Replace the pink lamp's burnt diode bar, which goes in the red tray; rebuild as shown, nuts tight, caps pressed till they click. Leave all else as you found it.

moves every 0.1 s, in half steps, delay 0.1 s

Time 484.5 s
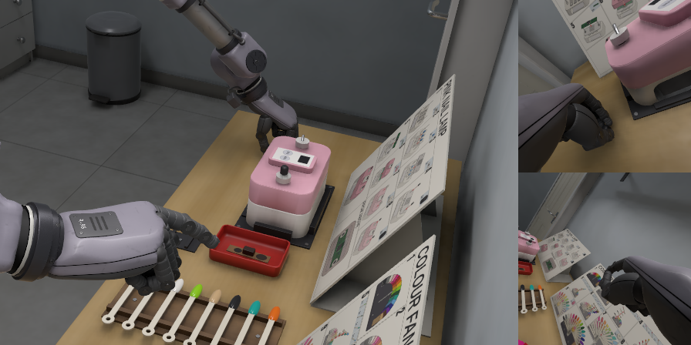C532 R484617382544588520579452537000t532578595i526610622m505541564r489537559l473536554e368570378 L524686566500600500400500505005t515463624i521446625m505441625r489460564l473462557e455575547

Lt501490497r500500497
Li500505498m500507497r500500497l500500498
Lr500500497l500500498
hold
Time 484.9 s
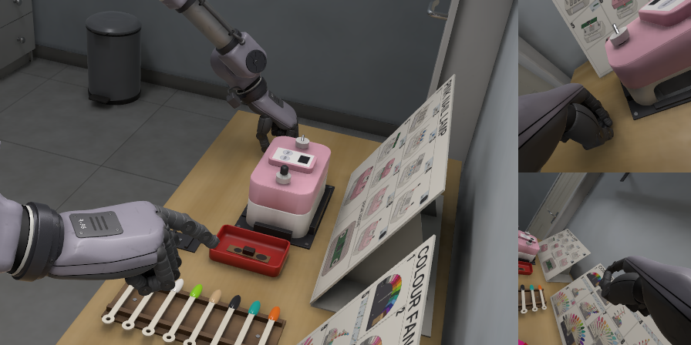C532 R484617382544588520579452537000t532578595i526610622m505541564r489537559l473536554e368570378 L524686566500600500400500505004t515463624i521447625m505441625r489460561l473462555e455575547

Lr500499497l500499498
L500492500
L500478500
L501456496500506500500i500503499r500499499l500499498
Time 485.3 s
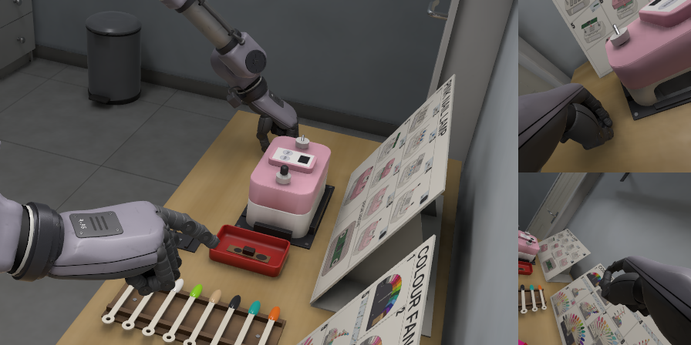C532 R484617382544588520579452537000t532578595i526610622m505541564r489537559l473536554e368570378 L525684566500600500400500505004t515463624i521447625m505441625r488459557l473461553e452574548

L505436486501516498500
L510418475501530498500
L514410463500542500500r500499499l500499499
L517406456500548500500
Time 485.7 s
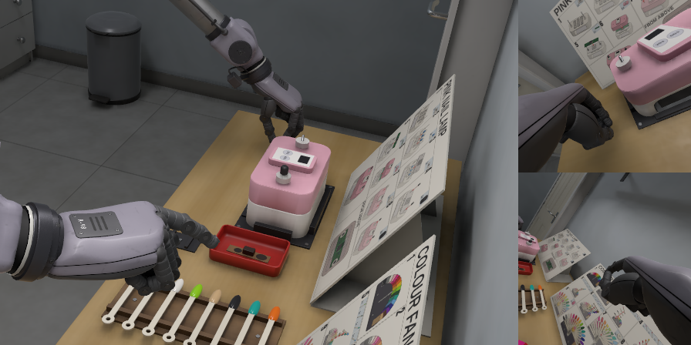C532 R484617382544588520579452537000t532578595i526610622m505541564r489537559l473536554e368569378 L526670562500600501402500520004t515463624i521447625m505441625r488458557l472460551e443567559

L518408451497554500500
L519418445497560500500
L523428440497566500500
L521440439499566502500
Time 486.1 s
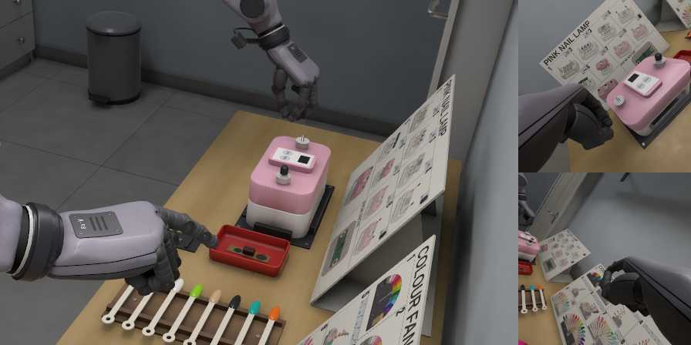C532 R484617382544588520579452537000t532578595i526610622m505541564r489537559l473536554e368570378 L531650550500600501422500563004t515463624i521447625m505441625r488457556l472460551e447555571

L522452445499562502500
L517476456497550500500
L513496468497536500500
L506512482497520500500
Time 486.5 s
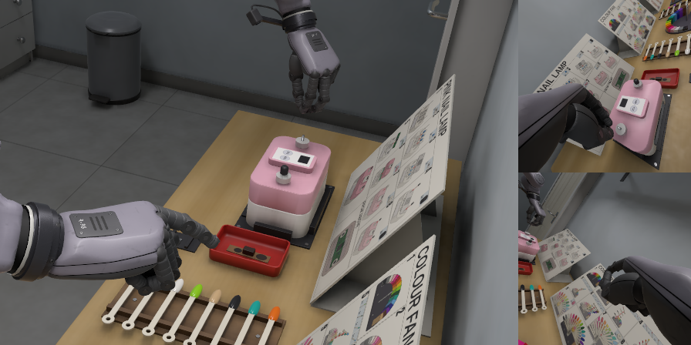C532 R484617382544588520579452537000t532578595i526610622m505541564r489537559l473536554e368570378 L534644541500600501450500587004t515463624i521447625m505441625r488457556l472460551e454556570

L503520492
L501516498499502502500
L501510498
L500506500
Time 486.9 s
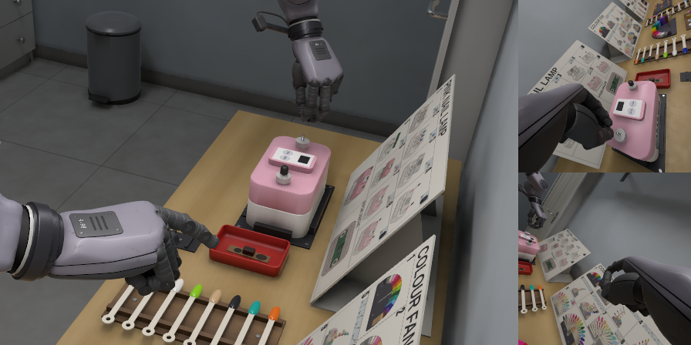C532 R484617382544588520579452537000t532578595i526610622m505541564r489537559l473536554e368570378 L534648540500600500454500589004t515463624i521447625m505441625r488457556l472460551e456559567

hold
hold
hold
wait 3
L498504499
